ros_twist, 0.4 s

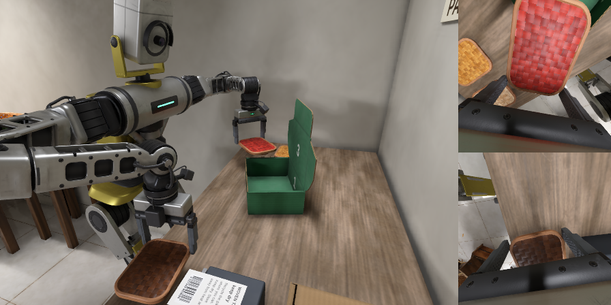R 279 -245 61, 0 -1 -100, 98 18 0, 105. L 247 321 117, 0 1 -100, -68 -74 -1, 105. Base. Camera 607 -590 465, -41 83 -38, 90 43 -3

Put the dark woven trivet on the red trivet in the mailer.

right_twist: {linear: {x: 0.000, y: 0.000, z: 0.000}, angular: {x: 0.00, y: 0.00, z: 0.00}}
right_gripper: {position: 0.095}
left_twist: {linear: {x: 0.152, y: -0.184, z: -0.001}, angular: {x: 0.00, y: 0.00, z: -0.62}}
left_gripper: {position: 0.095}
cmd_vel: {linear: {x: 0.000, y: 0.000}, angular: {z: 0.000}}
